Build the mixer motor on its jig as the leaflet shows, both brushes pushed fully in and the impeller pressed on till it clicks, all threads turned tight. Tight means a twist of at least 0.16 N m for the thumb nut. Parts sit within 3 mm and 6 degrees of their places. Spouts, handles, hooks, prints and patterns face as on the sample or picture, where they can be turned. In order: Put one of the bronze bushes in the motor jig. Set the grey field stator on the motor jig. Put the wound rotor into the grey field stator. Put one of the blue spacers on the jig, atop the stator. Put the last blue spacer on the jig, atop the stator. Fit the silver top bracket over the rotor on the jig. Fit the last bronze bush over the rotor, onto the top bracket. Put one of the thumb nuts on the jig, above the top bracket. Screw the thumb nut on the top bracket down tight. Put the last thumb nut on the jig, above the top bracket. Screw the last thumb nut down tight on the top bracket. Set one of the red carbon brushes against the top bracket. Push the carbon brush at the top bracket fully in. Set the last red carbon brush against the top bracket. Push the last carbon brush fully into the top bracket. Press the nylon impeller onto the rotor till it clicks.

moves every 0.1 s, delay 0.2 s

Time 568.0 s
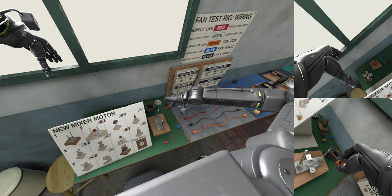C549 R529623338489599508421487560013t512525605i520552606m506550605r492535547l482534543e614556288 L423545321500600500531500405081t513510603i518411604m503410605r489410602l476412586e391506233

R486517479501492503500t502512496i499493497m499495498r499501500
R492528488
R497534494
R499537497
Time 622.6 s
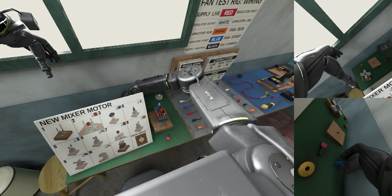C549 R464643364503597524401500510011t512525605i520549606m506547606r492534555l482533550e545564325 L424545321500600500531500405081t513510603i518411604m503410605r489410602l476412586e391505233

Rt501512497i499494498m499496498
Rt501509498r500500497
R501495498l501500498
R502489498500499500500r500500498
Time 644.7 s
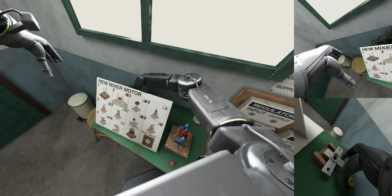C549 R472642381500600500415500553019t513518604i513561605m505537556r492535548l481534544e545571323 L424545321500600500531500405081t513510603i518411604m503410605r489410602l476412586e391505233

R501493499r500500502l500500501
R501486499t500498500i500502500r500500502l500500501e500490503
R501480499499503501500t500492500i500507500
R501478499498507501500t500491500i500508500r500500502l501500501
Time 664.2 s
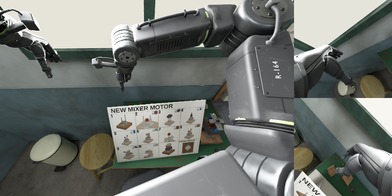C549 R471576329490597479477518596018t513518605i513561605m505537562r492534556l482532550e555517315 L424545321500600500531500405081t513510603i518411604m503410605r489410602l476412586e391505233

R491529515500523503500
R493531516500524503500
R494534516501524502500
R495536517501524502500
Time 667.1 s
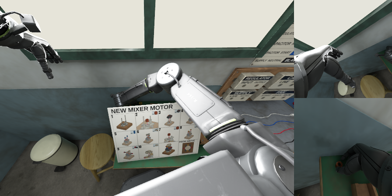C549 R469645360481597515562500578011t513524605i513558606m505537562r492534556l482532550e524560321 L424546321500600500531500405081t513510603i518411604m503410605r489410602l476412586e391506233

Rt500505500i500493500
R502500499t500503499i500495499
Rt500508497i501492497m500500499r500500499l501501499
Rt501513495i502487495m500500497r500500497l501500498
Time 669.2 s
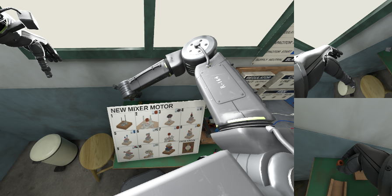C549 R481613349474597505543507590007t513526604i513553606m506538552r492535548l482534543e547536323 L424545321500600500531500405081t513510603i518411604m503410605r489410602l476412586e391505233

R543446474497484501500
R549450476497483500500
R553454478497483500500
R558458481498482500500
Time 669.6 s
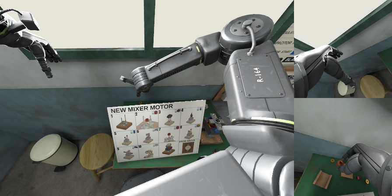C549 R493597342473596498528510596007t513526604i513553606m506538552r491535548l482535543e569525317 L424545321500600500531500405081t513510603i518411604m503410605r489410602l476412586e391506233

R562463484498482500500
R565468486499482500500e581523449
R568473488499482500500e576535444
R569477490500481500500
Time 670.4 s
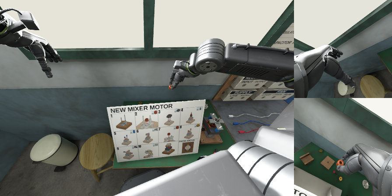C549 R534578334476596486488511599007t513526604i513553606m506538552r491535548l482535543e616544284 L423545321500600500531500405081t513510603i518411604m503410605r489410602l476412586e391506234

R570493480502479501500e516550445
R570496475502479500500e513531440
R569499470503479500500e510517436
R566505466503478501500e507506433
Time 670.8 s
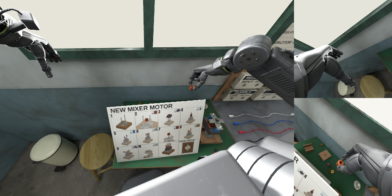C549 R557575328478596483465509593007t513526604i513553606m506538552r491535548l482535543e623563265 L423545321500600500531500405081t513510603i518411604m503410605r489410602l476412586e391506234

R563511462503478501500e503500433
R557522462503478502500e499495436
R550534464504477502500e496490442
R539545470504477502500e496481453
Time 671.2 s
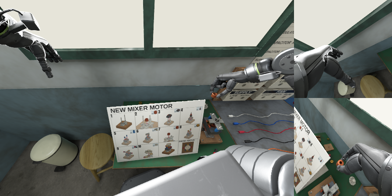C549 R577579317481596481443505582007t513526604i513553606m506538552r491535548l482535543e624565244 L423545321500600500531500405081t513510603i518411604m503410605r489410602l476412586e391506234

R527552478504479503500e497475469
R517550486503483502500e499474485
R509540493502489501500e500480495
R504527496e500491501
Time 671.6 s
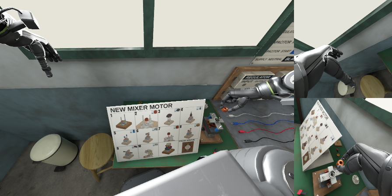C549 R588594310482596481425499566007t513526604i513553606m506538552r491535548l482535543e623558232 L423545322500600500531500405081t513510603i518411604m503410605r489410602l476412586e391505234

Re500497502
R500505498500499500500
hold
hold
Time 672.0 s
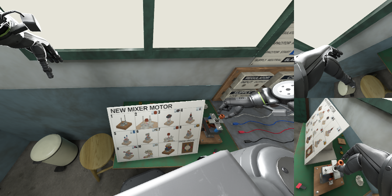C549 R589602309482596480422498562007t513526604i513553606m506538552r491535548l482535543e623557232 L423546322500600500531500405081t513510603i518411604m503410605r489410602l476412586e391506234

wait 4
R499499498
hold
hold
R499499499
hold
hold
R499500499
R498501499500500501500
R498503500500500502500
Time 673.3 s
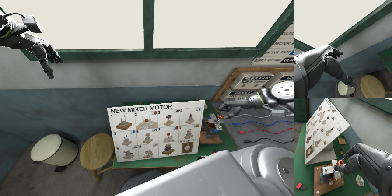C549 R589602309482596480422498562007t513526604i513553606m506538552r491535548l482535543e623557232 L423546322500600500531500405081t513510603i518411604m503410605r489410602l476412586e391506234

R498504500
R499506499
R499506499
R500506498
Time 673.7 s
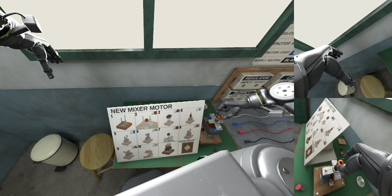C549 R588604309481596480422497562007t513526604i513553606m506538552r491535548l482535543e623558232 L423546322500600500531500405081t513510603i518411604m503410605r489410602l476412586e391506234

R500506498
R500506498
R500506499
R500506499
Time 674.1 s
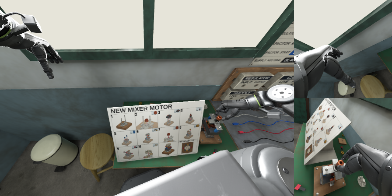C549 R588606309481596480422497562007t513526604i513553606m506538552r491535548l482535543e623558232 L423546322500600500531500405081t513510603i518411604m503410605r489410602l476412586e391506234

R500506499
R500506499
R500506499
R500506499
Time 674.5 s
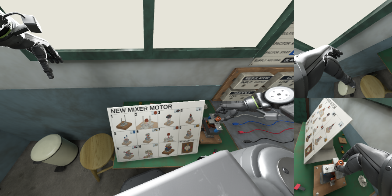C549 R588609309481596480422497562007t513526604i513553606m506538552r491535548l482535543e623558233 L423546322500600500531500405081t513510603i518411604m503410605r489410602l476412586e391506234

R500506499
hold
hold
hold
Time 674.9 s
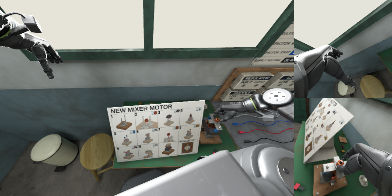C549 R588611309480596480422497562007t513526604i513553606m506538552r491535548l482535543e623558233 L423546322500600500531500405081t513510603i518411604m503410605r489410602l476412586e391506234

hold
R499500498t500509498i501491497r500501499
Rt500503499i500497499r500501500
Rt500499500i500501500r500499500
R500499499t500499500i500501500r500499500
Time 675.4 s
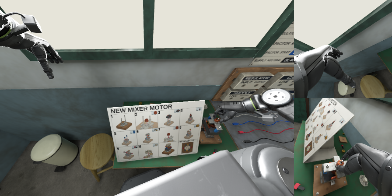C549 R588611309481596480422497562007t513526604i513553606m506538552r491535547l482535543e623558233 L423546322500600500531500405081t513510603i518411604m503410605r489410602l476412586e391506234

Rt500498500i500501500
Rt500498500i500502500
Rt500495500i500505500m500500501r500500501l500500501
Rm500499505r500500503l500499503
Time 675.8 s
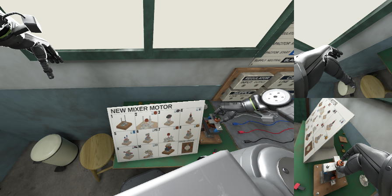C549 R588611309481596480422497562010t512524604i513555606m506538552r492534548l482535543e623558233 L423546322500600500531500405081t513510603i518411604m503410605r489410602l476412586e391506234

Rt500497500i500503500
Rm500500505r500499505l501498503
Rm500500505l501498503
R499495498m500500505r500500504
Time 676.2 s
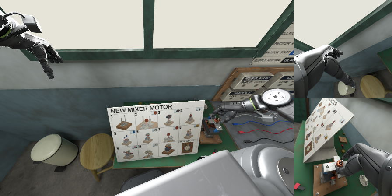C549 R588611309481596480422497562016t512519604i513560606m506537557r492534550l482534546e623558233 L423546322500600500531500405081t513510603i518411604m503410605r489410602l476412586e391506234

R499490498m500499503r500500502
R500484498m499500502l500501501
R500479499r500500501
R500479499
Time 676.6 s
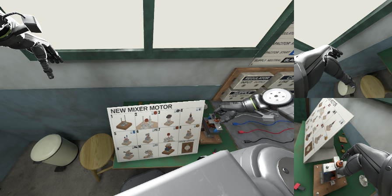C549 R588609309481596480422497562016t512519604i513560606m505536562r492534555l482532549e623558233 L423546322500600500531500405081t513510603i518411604m503410605r489410602l476412586e391506234

R499482499l500500501
R499488499
hold
hold
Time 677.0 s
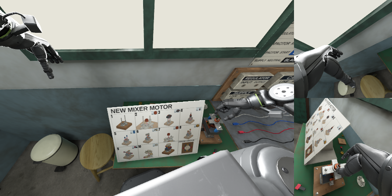C549 R588603309481596480422497562017t512519604i513560606m505537562r492534555l482533550e623557232 L423546322500600500531500405081t513510603i518411604m503410605r489410602l476412586e391506234

hold
R500499498
hold
Ri500501500
Rt500493501i501508501m500501510
Rt500483502i503518501m499510528
Rt500475499i505523499m499533539
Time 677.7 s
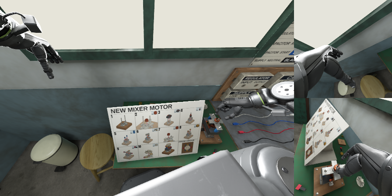C549 R588602309481596480422497562017t512519604i513561606m505537563r492534555l482532550e623557232 L423546322500600500531500405081t513510603i518411604m503410605r489410602l476412586e391506234

Rt501477498i505519498m500550531
Ri505512497m501539514
Rm502523502
Rm501509500
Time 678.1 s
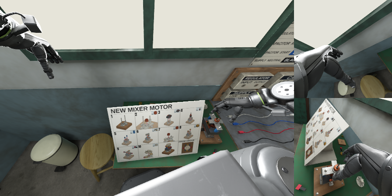C549 R588602309481596480422497562074t513494604i518586605m504575605r492534555l482532550e623557232 L423546322500600500531500405081t513510603i518411604m503410605r489410602l476412586e391506234

Rt500499500i500503499
hold
R499497502501499500500t500510501i500496500m500493500
R497494506503498499500t500512502i500489501m500488500
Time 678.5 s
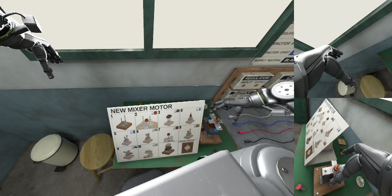C549 R588602309481596480422497562081t513489603i520587605m505589605r492534555l482532550e623557232 L423546322500600500531500405081t513510603i518411604m503410605r489410602l476412586e391506234

R493495516506495498500t500512501i500489500m500489500
R489500528510492497500m500489500
R484508541514488497500i500494499m500488500
R481516550516486497500t500502499i500489500m500488500e504506547
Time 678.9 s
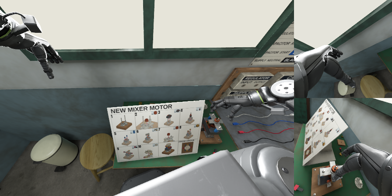C549 R587601313482597483420496559064t513500605i520576606m505578605r492534555l482532550e624557237 L423546322500600500531500405081t513510603i518411604m503410605r489410602l476412586e391506234

R478522556517485496500t499503498i500489500m500495500e501506555
R476526557518485497500t499508499i500495500m500495500
R472527557518486497500t500510500i500497500
R468528554518487497500t500502500i500497500m500497499
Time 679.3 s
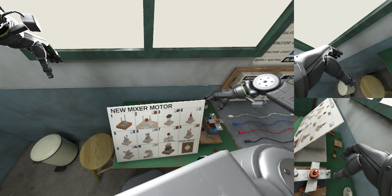C549 R582606329487599497411490545048t513505605i520565605m505566606r492534555l482532550e625558253 L423545322500600500531500405081t513510603i518411604m503410605r489410602l476412586e391506234

R460527548516488497500t501505500i500495500m500496499r500500498l500501499
R452525541515488498500t500503500i501500500m500501500r500501500l500501500
R443521530514489498500t500504500i500499500m500499500r500501500
R436517518514490498500i500502500m500502501r500500501l500500501
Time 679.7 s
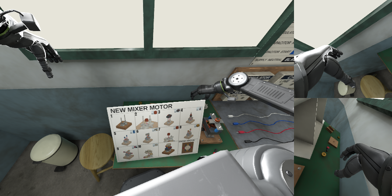C549 R571615347489598514405485529037t513512605i520561605m505562605r492534555l482533549e621557272 L423545321500600500531500405081t513510603i518411604m503410605r489410602l476412586e391506234

R431513506512491498500m500501500
R428508498511491498500
R426505495510492498500
R426504495509493498500e474495542
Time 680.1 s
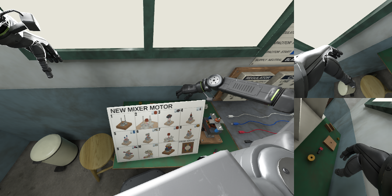C549 R551621354489596526402485515036t513515605i520563605m505564605r492534555l482533550e616557285 L423545321500600500531500405081t513510603i518411604m503410605r489410602l476412586e391506233

R426503497508493498500e467491546
R426502501508493498500e457488550
R427501506507494497500
R427501510506495496500
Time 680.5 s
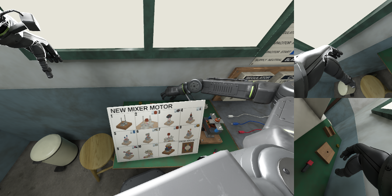C549 R527623354490593534401487506036t513515605i520563605m505564605r492534555l482533550e606555299 L423545321500600500531500405081t513510603i518411604m503410605r489410602l476412586e391506234

R429504513504496495500
R431509515504497495500
R439519514503498494500
R451529511502499494500
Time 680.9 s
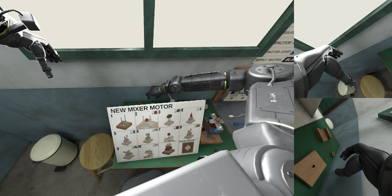C549 R504623358493592539400492500036t513515605i520563605m505564605r492534555l482533550e588553314 L424545321500600500531500405081t513510603i518411604m503410605r489410602l476412586e391505233

R466533507502499495500
R481530504
R492522501
hold
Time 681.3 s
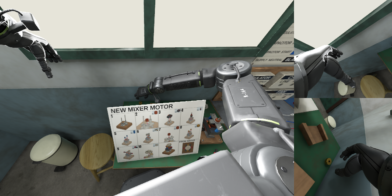C549 R489632362498591541400499498036t513515605i520563605m505564605r492534555l482533550e573558321 L424545321500600500531500405081t513510603i518411604m503410605r489410602l476412586e391505233

hold
hold
hold
hold
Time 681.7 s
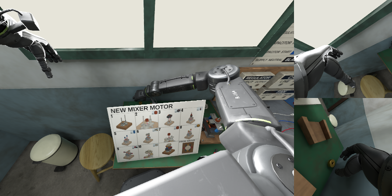C549 R488637363498591542400499498036t513515605i520563605m505564605r492534555l482533550e572561321 L424545321500600500531500405081t513510603i518411604m503410605r489410602l476412586e391505233

hold
R501500499
hold
R501500499
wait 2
R501505499499500499500
R501511498
R501518498
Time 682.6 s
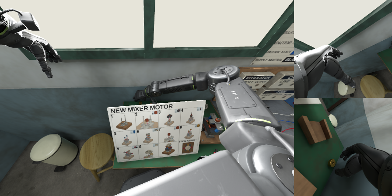C549 R488637363499591541400500498036t513515605i520563605m505564605r492534555l482533550e572561321 L424545321500600500531500405081t513510603i518411604m503410605r489410602l476412586e391506233

R501521498t500503500i500497500m500497500
R500518498t500505500i500494500m500495500
R500514498t500505500e493508501
R500508499t500505500i500494500m500495500e495502501
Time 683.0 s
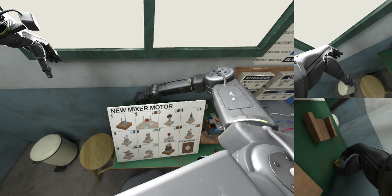C549 R488643362499591541400500498031t513517605i520561606m505561605r492534555l482533550e570565321 L424545321500600500531500405081t513510603i518411604m503410605r489410602l476412586e391505233

Rt500505500i500494500m500495500
Rt500505500i500494500m500495500
Rt500500499i500499500m500495500
Rm500495500
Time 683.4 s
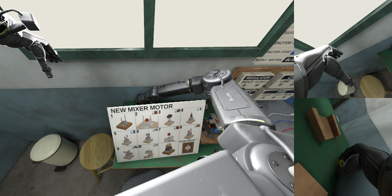C549 R488645362499591541400500498021t513522605i520555606m505555605r492534555l482533550e569565322 L424545321500600500531500405081t513510603i518411604m503410605r489410602l476412586e391506233

Rt500505499i500496499m500499500
Rt501511498i499494499m500499499r500500499l501500499
Rt501513498i499493499r500500497l501500498
Ri499493498m500497498
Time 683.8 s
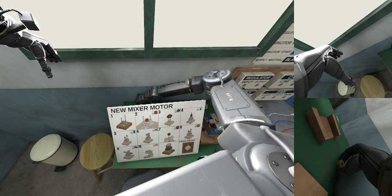C549 R488645362499591541400500498020t513522604i520554606m505554606r492534555l482533550e569565322 L424545321500600500531500405081t513510603i518411604m503410605r489410602l476412586e391505233

Rt501512498m500495498l501500498
Rt501512497i499492498m500494498r500500498l500500498
Ri499492498r500500498
R501497499t501513496r500500498l500500498
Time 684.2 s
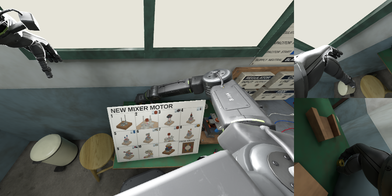C549 R488645362499591541400500498019t512523605i520554606m505554605r492534552l483533548e569565322 L424545321500600500531500405081t513510603i518411604m503410605r489410602l476412586e391505233

R501491498500500499500r500500498
R501479497500499498500r500500498l500501498
R502464494500497495500r500500498
R505452488501495493500
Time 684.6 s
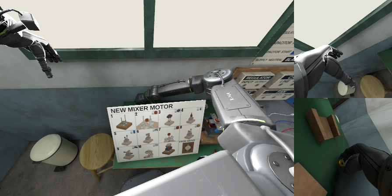C549 R488643362500591541400501498018t512523605i521554606m505554605r492534550l482533545e570563321 L424545321500600500531500405081t513510603i518411604m503410605r489410602l476412586e391505233

R508445479501493492500r500501498l500501498
R513442472501493492500
R516441468500493493500e522460489
R519440469500494494500e526462485
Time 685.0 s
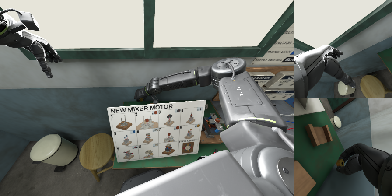C549 R491627357504591542401509491018t512523605i521554606m505554605r492534548l482535543e575551321 L424545321500600500531500405081t513510603i518411604m503410605r489410602l476412586e391505233

R520439474500494496500t502513496i498492497r499501499e528465482
R522437480500495497500
R522435485499495499500
R523435487499495500500
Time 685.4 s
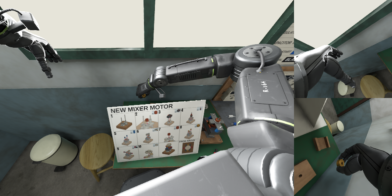C549 R497607349506590543402514485018t512523604i520554606m505554605r491535547l482535543e584540315 L424545321500600500531500405081t513510603i518411604m503410605r489410602l476412586e391505233

R524435487499496502500
R525435485499497504500e531489474
R525435483498498506500e530492473
R525438482498498507500e528496474
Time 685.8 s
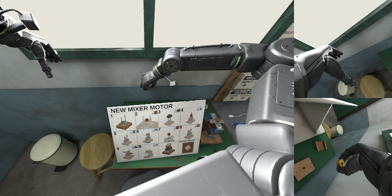C549 R505586345503590542403512480018t513523604i520554606m505554605r491535547l482535543e594535307 L424545321500600500531500405081t513510603i518411604m503410605r489410602l476412586e391505233

R524442482498498508500e526500475
R521451485498499507500
R516464488498499506500
R510477492
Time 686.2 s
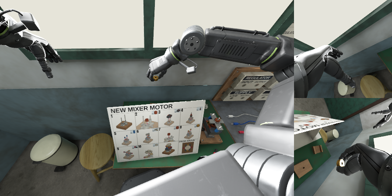C549 R512568340494591541402504478018t513523604i520554606m505554605r491535547l482535543e603534299 L423545321500600500531500405081t513510603i518411604m503410605r489410602l476412586e391506233

hold
R502494498
hold
hold
